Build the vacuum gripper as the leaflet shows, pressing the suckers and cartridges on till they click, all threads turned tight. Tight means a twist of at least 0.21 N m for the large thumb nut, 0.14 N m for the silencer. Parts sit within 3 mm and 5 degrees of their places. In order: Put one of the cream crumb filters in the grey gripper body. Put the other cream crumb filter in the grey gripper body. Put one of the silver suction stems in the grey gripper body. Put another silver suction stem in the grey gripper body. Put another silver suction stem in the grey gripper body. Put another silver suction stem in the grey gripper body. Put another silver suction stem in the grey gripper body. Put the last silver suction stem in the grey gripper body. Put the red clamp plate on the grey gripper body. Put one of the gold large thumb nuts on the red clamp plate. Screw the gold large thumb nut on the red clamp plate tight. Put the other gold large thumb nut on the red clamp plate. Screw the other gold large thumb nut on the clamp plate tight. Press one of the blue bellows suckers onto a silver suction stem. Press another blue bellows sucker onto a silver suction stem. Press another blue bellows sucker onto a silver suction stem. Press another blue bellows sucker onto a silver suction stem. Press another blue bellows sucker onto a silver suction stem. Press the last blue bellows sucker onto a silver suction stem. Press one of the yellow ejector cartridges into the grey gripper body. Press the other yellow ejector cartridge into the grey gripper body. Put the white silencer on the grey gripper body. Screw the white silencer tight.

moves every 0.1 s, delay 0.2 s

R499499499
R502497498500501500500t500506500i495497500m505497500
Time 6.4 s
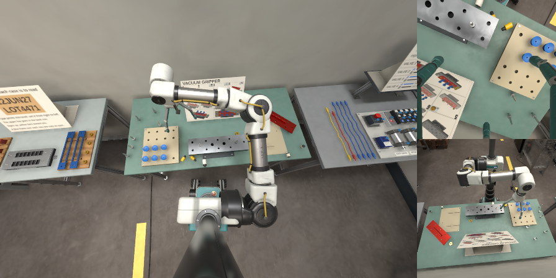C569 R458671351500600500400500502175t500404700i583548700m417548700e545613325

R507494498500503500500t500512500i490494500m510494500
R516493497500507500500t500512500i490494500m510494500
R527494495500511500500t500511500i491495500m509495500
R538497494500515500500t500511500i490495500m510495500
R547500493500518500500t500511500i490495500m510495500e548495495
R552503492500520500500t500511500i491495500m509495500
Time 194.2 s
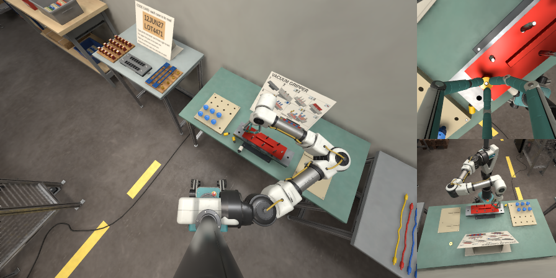C569 R567708348500600500460500408012t500487700i511505699m491507699e633649286

R499504500500576500500m497498502e502500497
R499504500500575500500i500503502m496498502e502497496
R500504500500575500500t500501500
R500504499500575500500i499503502
R500504499500575500500
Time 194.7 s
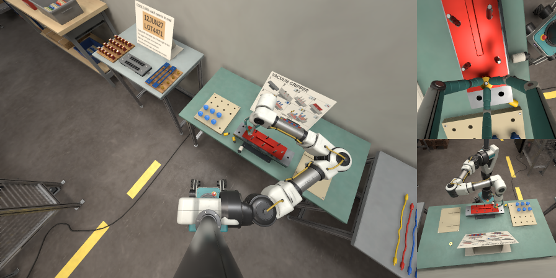C569 R567708348500600500401500487012t500487700i511505699m491506699e633648285

R500504499499575500500i500504502m495498502
R500504499499576500500i500504501e502499497
R500504499499576500500
R500505499500576500500
R500505499500575500500t500501499i500505501m495499501
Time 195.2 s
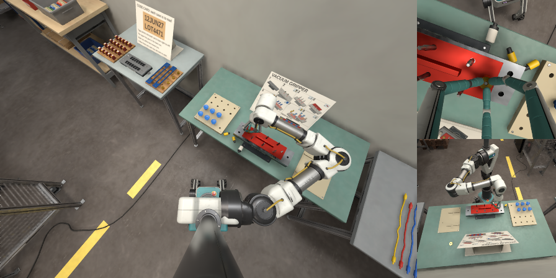C569 R567708348500600500437500578011t500487700i511505700m490506700e633648286

R500504498500575500500
R500504499499575500500t500502499m494499501e501498498
R500504498499575500500t500501500i501505501
R500504498499576500500t500500501
R500504498499576500500t500499501
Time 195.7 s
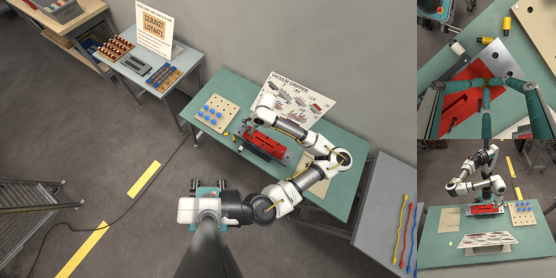C569 R567708348500600501535499594011t500488699i510505699m489506699e633647285

R500504498499576500500i502505502e502499497
R500504498499575500500i503505502e502499497
R499504498500571500500e502499497
R499504498500552500500t500498501e502501497
R499504498500530500500i504504502m496499502
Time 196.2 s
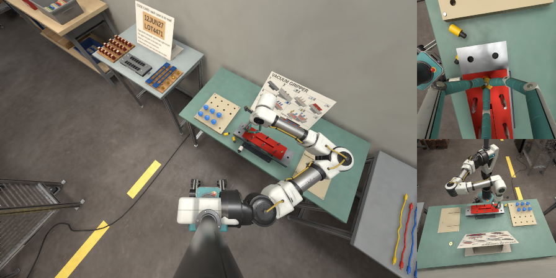C569 R567708348500600500598500518011t500489699i509506699m489506699e633646285

R499504498499513500500
Rt500497500
hold
Ri505504502
hold
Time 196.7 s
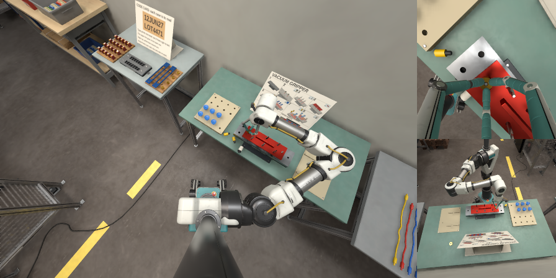C569 R568708348500600500596500473011t500488699i510506699m489506699e633645285

R498503498500499500500t500501500
R498500498500496500500
R499498498500483500500
R499498498500462500500t500501500m496498502
R499499498500443500500i503501500m497499501
R499499498500432500500i498497499e501502498
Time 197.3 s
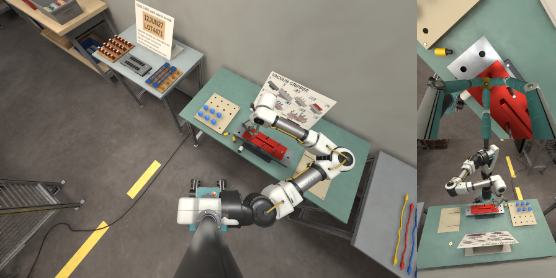C569 R567707348500600500598500479014t500487699i512508700m488506700e633645284

R499499499500428500500i497497498m499503500
R499499499500426500500i497497499
R499499499500426500500m502502499
R499499499500425500500m503501499e501503499
R499499500500426500500
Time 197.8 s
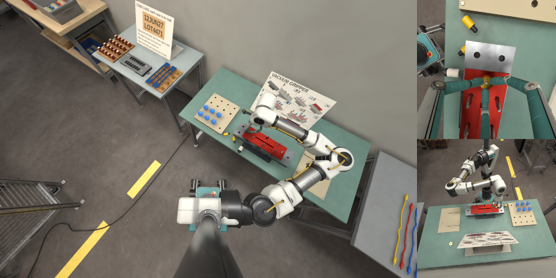C569 R567708347500600500579500562015t500488699i512507700m486506700e633646285

R499499499500426500500
R499498499500426500500e501501498
R498498499500425500500
R499498499500425500500
R499500499500425500500
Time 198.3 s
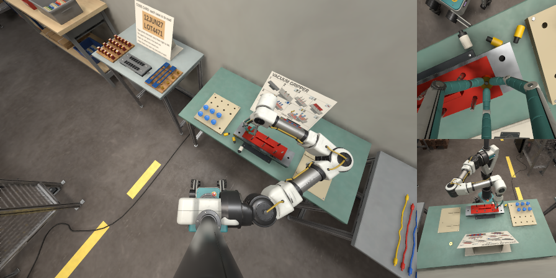C569 R567707347500600500487500599013t500488699i511506700m489507700e633647284

R499500499500426500500e501504499
R499499499501426500500
R499498499501426500500
R499498499500425500500e501500498
R499499499500425500500
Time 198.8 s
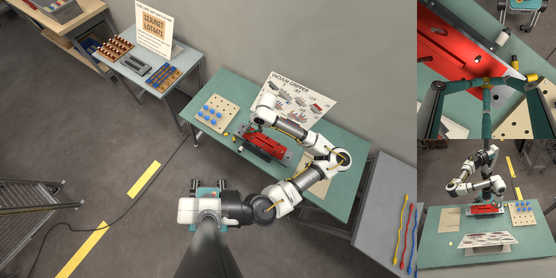C569 R567707347500600500408500539012t500488699i511506700m489507699e633648285

R499499499500425500500
R498500499500426500500
R499499499501426500500
R499499499501426500500e501502498
R499499499501425500500
